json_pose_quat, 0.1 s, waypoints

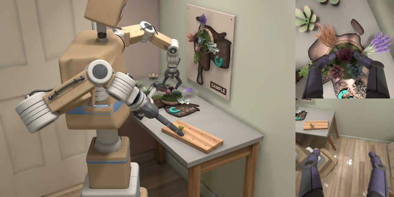R 263 -391 411, 53 42 -74, 61 -79 -1, 126, tips 0 -74 146, 0 74 147. L 311 686 79, -3 31 -95, 100 9 0, 44, tips 0 30 146, 0 -30 146. Base. Camera 256 -1435 983, -4 91 -42, 100 3 -3
{"right": {"position": [0.263, -0.391, 0.411], "rotation": [0.123, -0.883, -0.297, -0.341], "gripper": 0.126, "thumb": [0.000, -0.074, 0.146], "index": [0.000, 0.074, 0.147]}, "left": {"position": [0.311, 0.686, 0.079], "rotation": [0.114, -0.665, -0.731, -0.105], "gripper": 0.044, "thumb": [0.000, 0.030, 0.146], "index": [0.000, -0.030, 0.146]}, "base": [0.000, 0.000, 0.000]}

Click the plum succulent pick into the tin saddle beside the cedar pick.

{"right": {"position": [0.263, -0.390, 0.411], "rotation": [0.123, -0.883, -0.297, -0.342]}, "left": {"position": [0.312, 0.685, 0.073], "rotation": [0.114, -0.668, -0.728, -0.107], "gripper": 0.030, "thumb": [0.000, 0.008, 0.139], "index": [0.000, 0.002, 0.135]}}
